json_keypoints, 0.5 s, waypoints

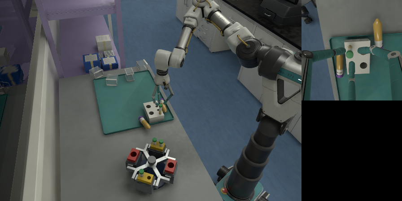R 250 -527 160, 1 0 -100, 54 -84 0, 32, tips 0 -22 199, 19 11 199, -19 11 200. Base. Camera 954 177 1054, -50 -56 -66, -75 66 1
{"arm": {"points": [249.2, -526.6, 279.9, 236.0, -504.9, 159.8, 263.7, -548.7, 160.0], "thumb": [0.0, -22.3, 199.5], "index": [19.4, 10.9, 199.3], "middle": [-19.2, 11.4, 199.8]}, "base": [0.0, 0.0, 0.000]}

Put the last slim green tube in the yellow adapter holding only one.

{"arm": {"points": [237.4, -536.4, 277.8, 223.3, -515.0, 157.7, 251.1, -558.9, 157.9], "thumb": [0.0, -22.1, 199.4], "index": [18.9, 11.0, 199.1], "middle": [-18.4, 11.0, 199.7]}, "base": [-0.1, 0.4, 0.000]}
